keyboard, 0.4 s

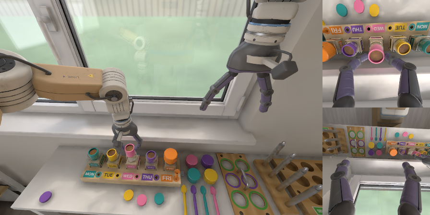R 181 199 260, 0 100 0, -100 0 5, 126, tips 0 -74 146, 0 74 147. L -135 473 334, 0 100 0, -100 0 5, 37, tips 0 27 146, 0 -26 147. Base. Camera 645, 0 61 79, 100 0 0

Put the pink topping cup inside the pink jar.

L> f21 x17 thumb 0 -8 -2 index 0 12 -4
